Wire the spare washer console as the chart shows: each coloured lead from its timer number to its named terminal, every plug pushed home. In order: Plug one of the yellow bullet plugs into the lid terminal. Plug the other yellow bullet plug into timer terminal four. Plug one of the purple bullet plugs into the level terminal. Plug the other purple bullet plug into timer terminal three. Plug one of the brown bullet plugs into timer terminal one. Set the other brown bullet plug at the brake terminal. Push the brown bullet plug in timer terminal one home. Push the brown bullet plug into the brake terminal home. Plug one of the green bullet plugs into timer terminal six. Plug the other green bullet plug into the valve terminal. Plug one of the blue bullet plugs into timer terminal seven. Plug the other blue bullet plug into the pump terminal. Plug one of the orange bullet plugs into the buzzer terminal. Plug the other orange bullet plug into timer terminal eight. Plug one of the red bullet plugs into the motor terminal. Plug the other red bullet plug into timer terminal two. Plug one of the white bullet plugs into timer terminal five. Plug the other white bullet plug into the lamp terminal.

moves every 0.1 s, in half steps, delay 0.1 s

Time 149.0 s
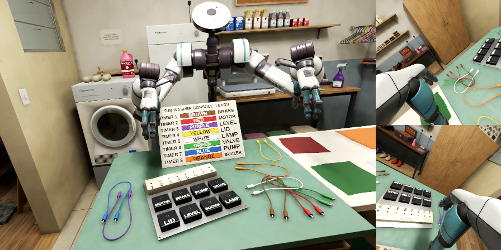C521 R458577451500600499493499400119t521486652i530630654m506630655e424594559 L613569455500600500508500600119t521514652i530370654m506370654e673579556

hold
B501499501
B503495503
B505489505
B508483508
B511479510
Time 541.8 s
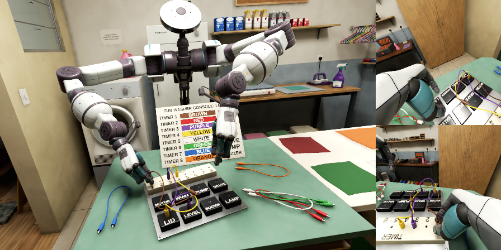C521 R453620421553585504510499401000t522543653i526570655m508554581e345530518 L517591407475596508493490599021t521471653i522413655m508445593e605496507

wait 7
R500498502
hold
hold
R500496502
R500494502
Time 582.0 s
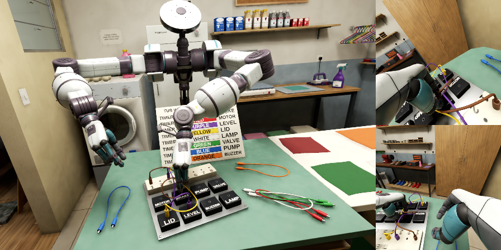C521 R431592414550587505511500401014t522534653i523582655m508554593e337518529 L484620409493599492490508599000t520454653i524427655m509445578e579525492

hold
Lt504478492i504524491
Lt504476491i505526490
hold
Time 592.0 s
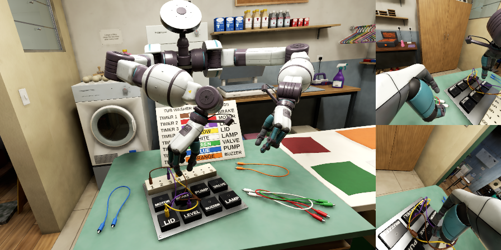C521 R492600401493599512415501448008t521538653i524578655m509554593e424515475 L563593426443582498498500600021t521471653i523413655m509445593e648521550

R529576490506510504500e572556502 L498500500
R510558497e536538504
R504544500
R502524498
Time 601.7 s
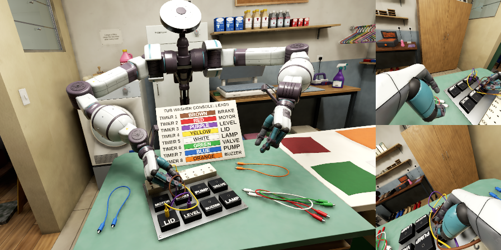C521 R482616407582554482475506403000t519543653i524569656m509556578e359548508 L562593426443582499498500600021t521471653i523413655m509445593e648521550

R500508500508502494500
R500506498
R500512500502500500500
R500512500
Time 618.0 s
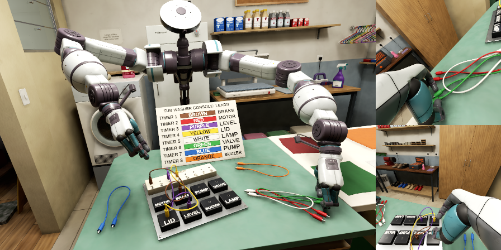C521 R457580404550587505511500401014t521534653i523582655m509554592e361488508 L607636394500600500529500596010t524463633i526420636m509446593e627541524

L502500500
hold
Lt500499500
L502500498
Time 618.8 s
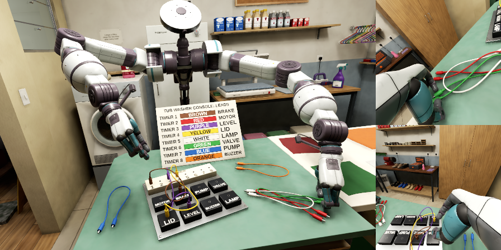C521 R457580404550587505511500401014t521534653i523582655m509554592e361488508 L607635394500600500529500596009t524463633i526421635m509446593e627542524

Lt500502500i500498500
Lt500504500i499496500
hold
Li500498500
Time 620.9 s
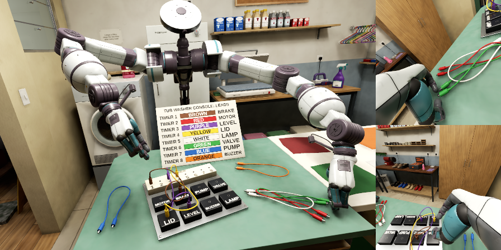C521 R457580404550587505511500401014t521534653i523582655m509554592e361488508 L615636392500600499544501590008t524462633i526422635m509446593e623548521

Lt500499500
Lt500499500
L496500502t500499499i500503499m500500499
L492500504t500499500i500501500m499500500
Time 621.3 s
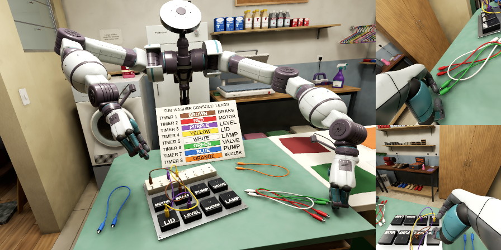C521 R457580404550587505511500401014t521534653i523582655m509554592e361488508 L615635392500600499546501589006t524461633i526424635m509446593e622548521

L488500505m499500500
L486500507i500499501m500500501
L486500507
L486500507i500499500
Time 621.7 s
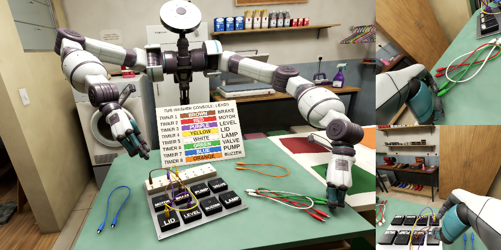C521 R457580404550587506511500401014t521534653i523582655m509554592e361488508 L613636393500600499545501589004t524460633i527425635m508446593e624547522

L488500505
L490500503
hold
hold
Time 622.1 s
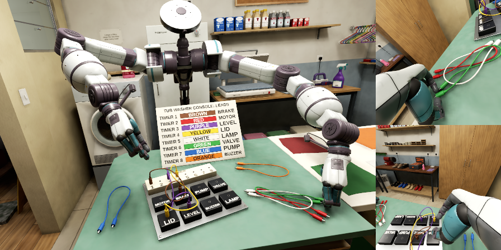C521 R457580404550587506511500401014t521534653i523582655m509554592e360488508 L610636395500600499545501589005t524460633i527424635m508446593e625547524

hold
L498500502t500497500i500503500
L496500504t500495500i500505500
L496500502
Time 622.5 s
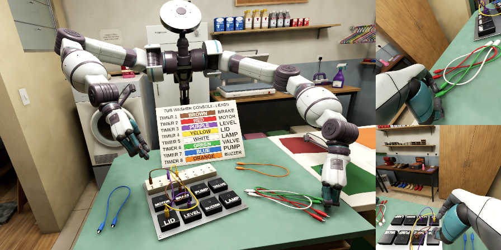C521 R457580404550587505511500401014t521534653i523582655m509554592e361488508 L610636395500600499545501589004t524459633i527424635m508446593e625547524

Lt500496500i501505500
Lt500502500i500501500
Lt500500499i500502499m500500498
Lt500498498i500503498m500501496
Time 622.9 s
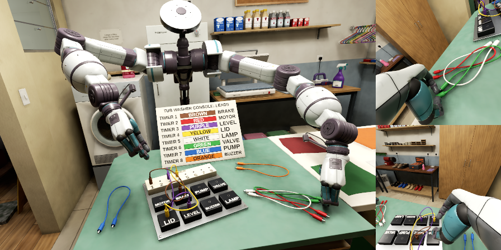C521 R457580404550587505511500401014t521534653i523582655m509554592e361488508 L609635395500600499545501589000t524456634i527428636m508446593e626547524

Rt500497500i500502500 L500498502t501495497i501504497
L498496502t501494497i501505497m500500496
Rt500498500 L496490502m500500496
L492482504500500498500t500494498i501506498m500500496
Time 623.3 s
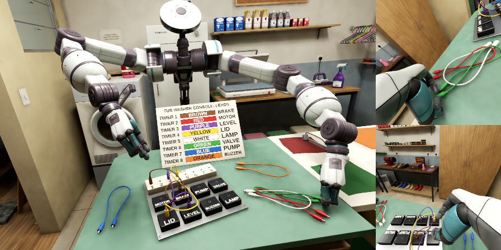C521 R457580404550587506511500401016t521532653i523584655m509554593e361488508 L609635395500600499545501589000t525456633i527429635m509446589e626546524

L486470505m500500496
L480456507i501506497m500500496
L471436510500500498500t501493497i501507497m500500496e521450513
L465412514498500498500m500500496e527434515
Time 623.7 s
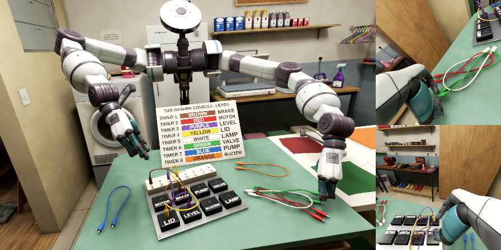C521 R457580404550587506511500401017t521532653i523584655m509554593e360488508 L606629396501600499545500589000t524456633i527429636m509446584e629542526

L461396516498500496500i501507496m500499497
L461392516
L461388514500498498500m500498498e517438515
L463386512500498498500e513436515
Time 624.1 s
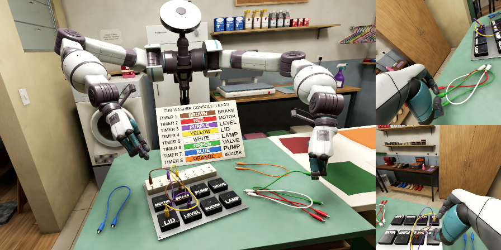C521 R457580404550586506511500401017t521532653i523584655m509554593e361488508 L599608400504600498545500589000t524456633i527429636m509445580e634528530

L465386512500500496500e509440513
L465388514500500496500e507446512
L465386514e503446510
L467384512498500498500e502448508
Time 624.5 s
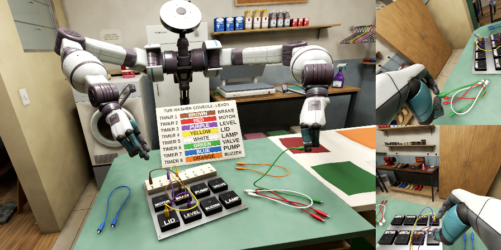C521 R457580404550586506511500401017t521532653i523584655m509554593e360488508 L590581403507600497544500590000t524456633i527429636m509444578e637512533

R500500500 L467384512498500496500e498446506
L467388512500498496500e494446504
R506498502 L467382510e490448499
R517500511500498500500e496512498 L467386512500500496500e488450499
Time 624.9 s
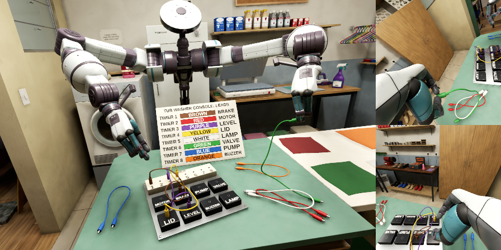C521 R457580404550587506511500401017t521532653i523584655m509554593e361488508 L584559405509599495544500590000t524456633i527429636m509444578e637503534

R541502522500494500500e492530496 L469388516498500496500e490450503
R564504537500490500500e494542492 L469386518498500496500e490452503
R586500549500488500500e497552488 L473382523498500496500e488446503
R597502555500486500500e509542480 L476388529500498496500t501494497i501506497e490448507
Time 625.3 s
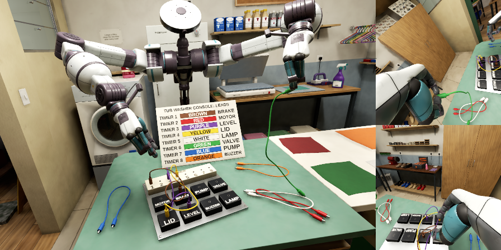C521 R466580408550587508515500401017t521532653i523584655m509554593e360492507 L578534408512599494543501590000t524456633i527429636m509444578e635493535

R603502556500484500500e527512473 L484390539498498496500t501496498i501504498e495450516
R605502556500484498500e540496468 L489394549498498494500e501452522
R605504560500486498500e544496466 L501402564498498494500t501495498e510458535
R605506560500486500500e548498465 L510416579498500494500i501505498e521468549
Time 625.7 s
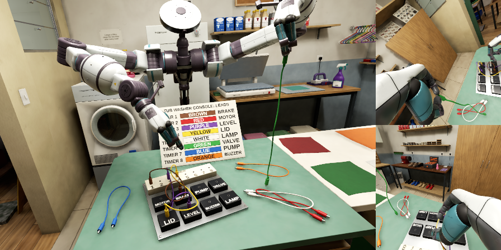C521 R487581421548587513526500403017t521532653i523584655m509554593e365497502 L574510417516598492542500591000t524456633i527429635m509444578e634482539

R605504558500484500500e552500465 L521434591498500494500t501494497i501506497e533482564
R603506558500484500500e556504463 L535462600498498494500t501493497e544498574
R603512558500484500500e560508463 L546488605498498494500e550516583
R605516558500486498500e564512461 L552502607500498494500e553526587
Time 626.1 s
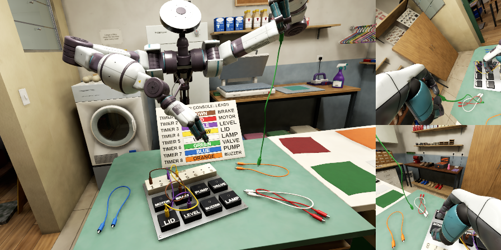C521 R510582433546587518537500407017t521532653i523584655m509554593e376497494 L578496436521597490542501591000t525456633i527429636m509444578e641478552

R605516556500486498500 L552512605500498496500e549532589
R601520556500484500500 L551526603500500496500i501507496
R599528555500484500500 L547548597500500496500
R597536555500486498500e574538466 L542570582502498496500
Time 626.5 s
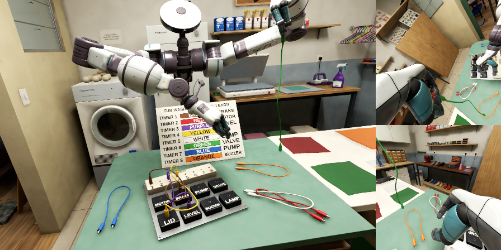C521 R532586446544587524547500412017t521532653i523584655m509554593e392499485 L589498458525596488541501591000t525456633i527429636m509444578e652485572

R591550551500488498500e574548468 L531590560502498496500
R580566542500490500500e568562474 L518602533
R558584531500492500500e553576481 L507594512
R531590516e531582490 L500572502
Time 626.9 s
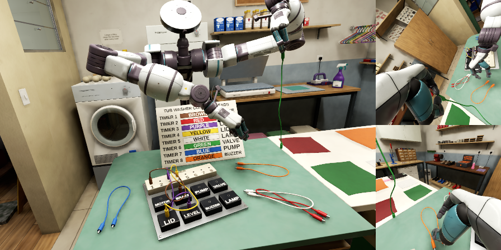C521 R554599459541587528556501417017t521532653i523584655m509554593e411513478 L596518473527595488540500592000t525456633i527429636m509444578e659500588

R508584504e510576495 L498548500
R498558500e500554500 L498526500
R496530500498500498500e498530502 L500512502
R498512500e498512502 L500504502
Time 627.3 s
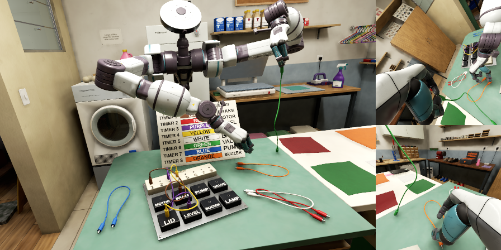C521 R556613460541587529557501418017t521532653i523584655m509554593e412524477 L596527472527596489540499592000t525456633i527429636m509444578e660503589

Re498508500
hold
hold
hold
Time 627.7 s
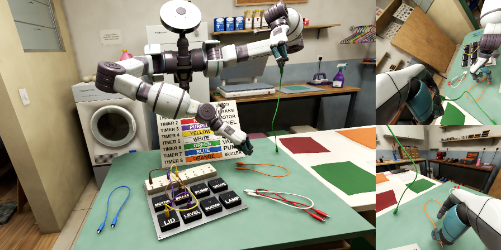C521 R556615460541587529557500418017t521532653i523584655m509554593e412525477 L596528473527596489540500592000t525456633i527429636m509444578e660503590

hold
hold
L500498500
hold
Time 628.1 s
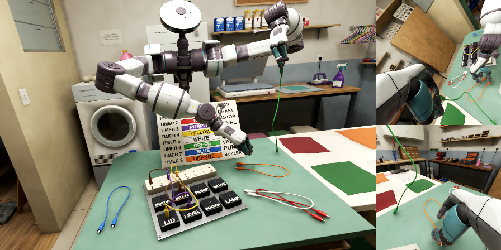C521 R556615460541587528557500418017t521532653i523584655m509554593e412525477 L596528473527596489540500592000t525456633i527429636m509444578e660503589

R500500500 L498500500
hold
R502500502
R514502505504498496500
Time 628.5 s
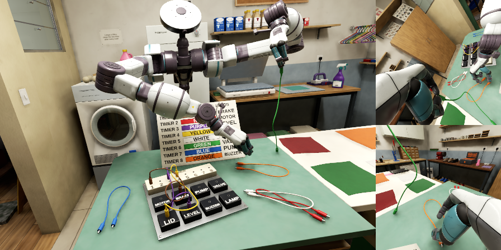C521 R556615460541587528557500418017t521532653i523584655m509554593e412525477 L596528473527596489540499592000t525456633i527429636m509444578e660503589

R530508510511494491500
R555516517519488483500
R577520524525484475500e601456485
R579520522525486477500e645412488
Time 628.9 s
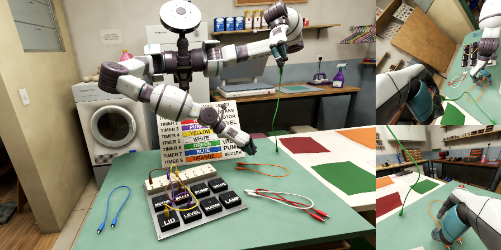C521 R563616463545581537561502421017t521532653i523584655m509554593e418526476 L596528473527596489540499592000t525456633i527429636m509444578e660503589

R569514516521488481500e652412500
R561514513519490483500e624460507
R565518524523488483500e594520507
R580528532529486480500e580572508
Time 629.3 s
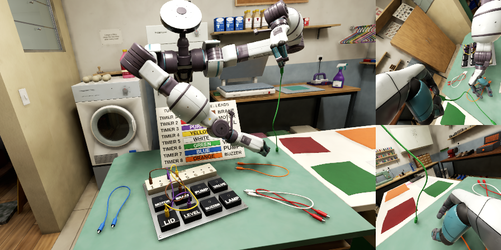C521 R579619467552565555570505428017t521532653i523584655m509554593e448511475 L597528473527596489540499592000t525456633i527429636m509444578e660503589

R586530537527486481500e566598510
R574534538521490487500e542598510
R554526531512496493500e520578509
R533518524504500496500e502556506
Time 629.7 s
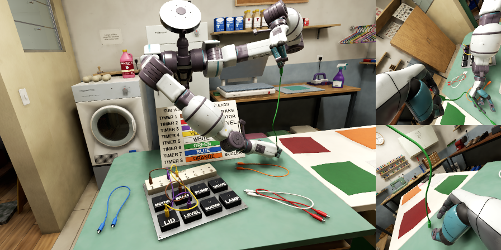C521 R595625476552547571578509438017t521532653i523584655m509554593e463528477 L596528472527596489540499592000t525456633i527429636m509444578e660503589

R517510517e492540504
R509508511e490528501
R506504504
hold
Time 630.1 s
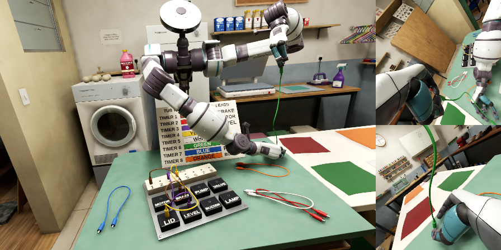C521 R601628480552545573578509438017t521532653i523584655m509554593e464536478 L596528473527596489540500592000t525456633i527429636m509444578e660503589

hold
hold
R498500502
R502498502
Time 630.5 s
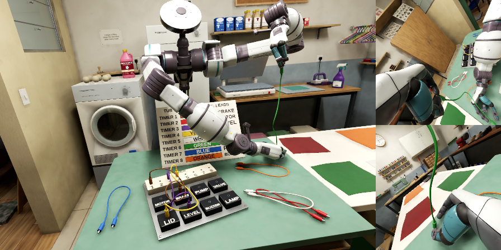C521 R601628480553545572578509438017t521532653i523584655m509554593e463537478 L596528473527596489540500592000t525456633i527429636m509444578e660503589

R512496505496500502500
R516494505496500504500e508494500
hold
hold
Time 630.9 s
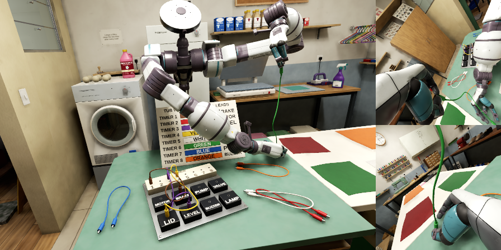C521 R603627481552547572578509438017t521532653i523584655m509554593e464536478 L596528473527596489540499592000t525456633i527429636m509444578e660503589

R500498500498500500500
hold
hold
hold
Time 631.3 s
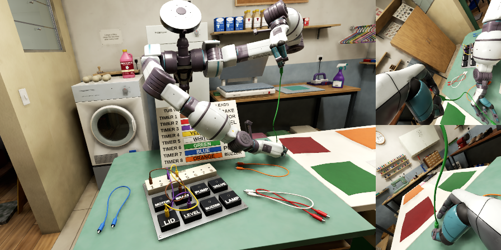C521 R603627481552547571578508438017t521532653i523584655m509554593e464536478 L596528473527596489540499592000t525456633i527429636m509444578e660503589

hold
R502500500
R502500500
hold
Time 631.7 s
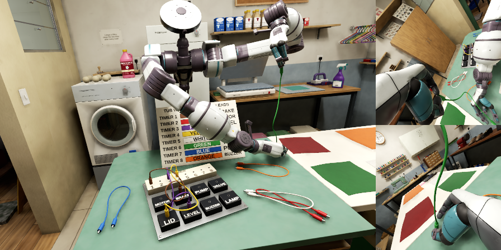C521 R603627481552547571578508438017t521532653i523584655m509554593e465536478 L596528473527596489540499592000t525456633i527429636m509444578e660503589

hold
R500502508493504484500t500504500i500497500
R499502514486508469500t500506500i500495500
R494506508489508477500i500495500
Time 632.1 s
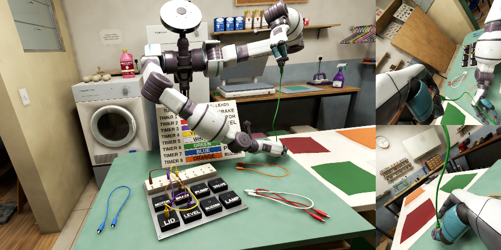C521 R604628482557546568577500436014t521534653i523583655m509554593e461541478 L596528473527596489540500592000t525456633i527429636m509444578e660503589

R496496498497504490500t500505500i501495500
Rt500504500i501495500
Rt500504500i501495500
Rt500504500i500495500
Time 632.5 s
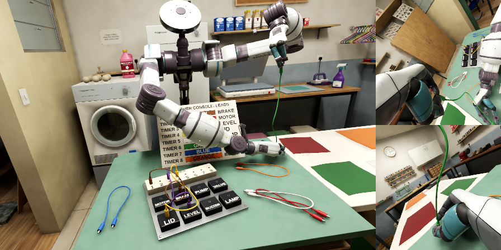C521 R604627482562544565575492434005t521540653i524576655m509554593e453553480 L596528473527596489540499592000t525456633i527429636m509444578e660503589

Rt500504500i500495500
Rt500505500i501495500
Rt500503499i501496499
Rt501511496i502490496m500500497
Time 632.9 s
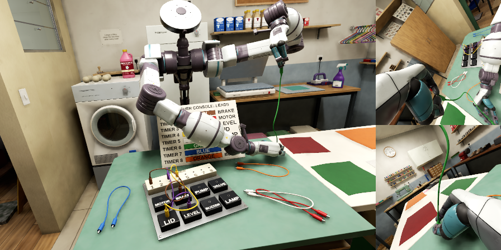C521 R604627482562544566575492434000t521543654i524572656m509554593e453554480 L596528473527596489540499592000t525456633i527429636m509444578e660503589

Rt502518493i503483493m500499496 L502500500
Rt503520493i503482493
Rm500500496
Ri502482493m500500496
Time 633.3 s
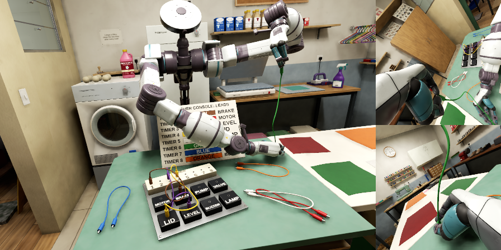C521 R604627482562544566575493434000t520545652i525570654m509554589e453554480 L596528473527596489540500592000t525456633i527429636m509444578e660503589

Rm500500496
Rt505519494m500500496
Rt505517495i503485495m500500496
Rt505511497i502491497m500500496
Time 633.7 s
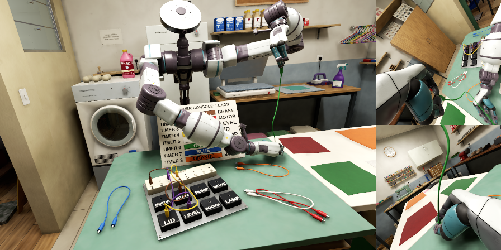C521 R604627482562544566575492434000t520545653i525570654m509554583e453554480 L596528473527596489540499592000t525456633i527429636m509444578e660503589

Rt504508498i501494498m500500497
Rt503506498i500494498m500501498
Rt500502499i500498499m500500501
Rt498500500i501500500
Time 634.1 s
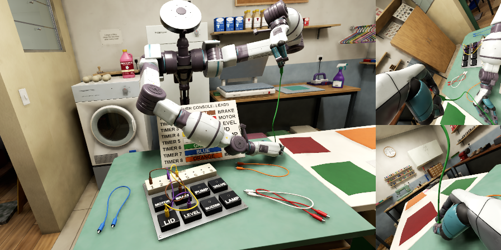C521 R604627482562544566575492434000t522544653i525571655m509555580e453554480 L596528473527596489540499592000t525456633i527429636m509444578e660503589

Rt499500500
Rt499500500i500501500m500500501
Rt500499500
Rt500497500i499503500
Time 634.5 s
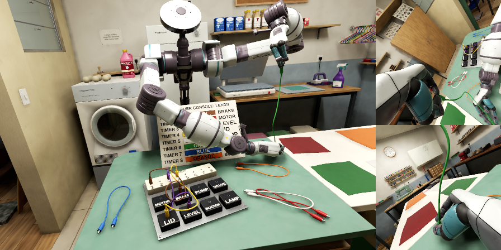C521 R604627482562544566575492434000t520543653i525572655m509554582e453554480 L596528473527596489540499592000t525456633i527429636m509444578e660503589

Rt500495500i499505500m500500503
Rt501496500m500500506
Ri499503500m500500506
Rm500500506
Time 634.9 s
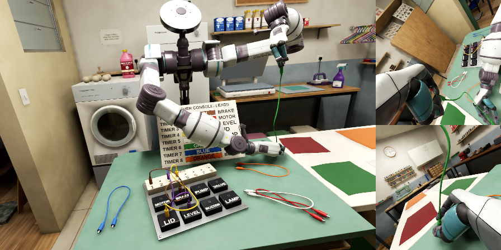C521 R604627482562544566575492434007t521538653i524577655m509554587e453554480 L596528473527596489540499592000t525456633i527429636m509444578e660503589

Rm500499504
Rm500500503
R498500498m500501502
Rm500501502
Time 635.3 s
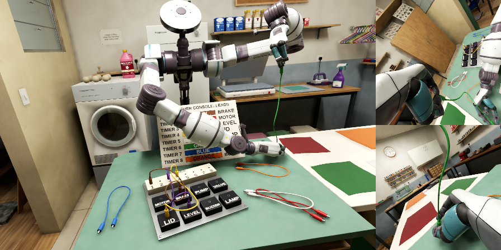C521 R604627482562544566575492434007t521538653i524578655m509554591e453554480 L596528473527596489540499592000t525456633i527429636m509444578e660503589

R498500498
hold
hold
Rt501501500
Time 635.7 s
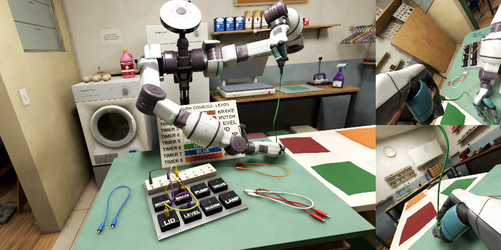C521 R603627482562544566575492434007t521538653i524578655m509554593e452554480 L596528473527596489540499592000t525456633i527429636m509444578e660503589

Rt500504500i500496500
hold
Rt500504500i500496500
Rt500504500i500496500
